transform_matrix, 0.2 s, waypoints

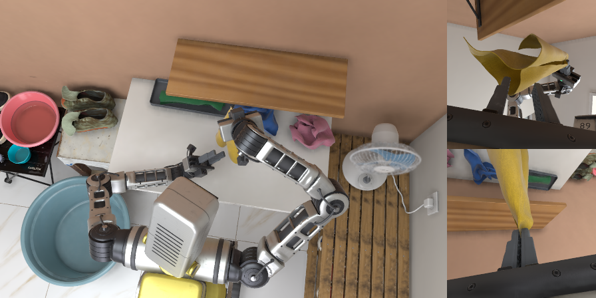R 443 -100 1280, 61 29 -74, -43 90 0, 3. L 409 -50 1009, 28 -69 67, -25 62 74, 36. Base. Camera -19 -168 2320, 32 7 -94, 16 -99 -2
right matrix: -0.669 -0.430 0.607 0.443 -0.321 0.903 0.285 -0.100 -0.670 -0.004 -0.742 1.280; gripper: 0.003
left matrix: 0.926 -0.252 0.280 0.409 0.377 0.620 -0.688 -0.050 0.000 0.743 0.669 1.009; gripper: 0.036
base: 0.000 0.000 0.000

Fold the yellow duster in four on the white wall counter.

right matrix: -0.669 -0.430 0.607 0.443 -0.322 0.903 0.285 -0.100 -0.670 -0.004 -0.742 1.280; gripper: 0.004
left matrix: 0.926 -0.254 0.280 0.409 0.378 0.619 -0.689 -0.050 0.002 0.743 0.669 1.011
